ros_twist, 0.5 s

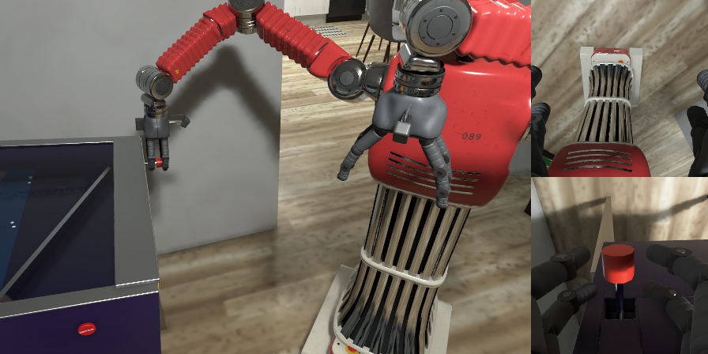R 299 -712 872, 9 -9 -99, 71 71 0, 46, tips 18 -32 146, 18 30 147, -18 29 146, -18 -29 145. L 468 -55 1134, 0 0 -100, 0 -100 0, 126, tips 18 74 147, 18 -74 147, -18 -74 147, -18 74 147. Camera 983 -19 1483, -72 -36 -59, -45 89 0

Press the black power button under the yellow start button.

right_twist: {linear: {x: 0.002, y: 0.072, z: 0.061}, angular: {x: -0.05, y: -0.02, z: 0.05}}
right_gripper: {position: 0.087}
right_thumb: {thumb_x: -0.001, thumb_y: -0.035, thumb_z: 0.001}
right_index: {index_x: 0.000, index_y: 0.034, index_z: 0.000}
right_middle: {middle_x: 0.000, middle_y: 0.035, middle_z: 0.001}
right_ring: {ring_x: 0.000, ring_y: -0.035, ring_z: 0.001}
left_twist: {linear: {x: 0.000, y: 0.000, z: 0.000}, angular: {x: 0.00, y: 0.00, z: 0.00}}
left_gripper: {position: 0.126}
left_thumb: {thumb_x: 0.000, thumb_y: 0.000, thumb_z: 0.000}
left_index: {index_x: 0.000, index_y: 0.000, index_z: 0.000}
left_middle: {middle_x: 0.000, middle_y: 0.000, middle_z: 0.000}
left_ring: {ring_x: 0.000, ring_y: 0.000, ring_z: 0.000}
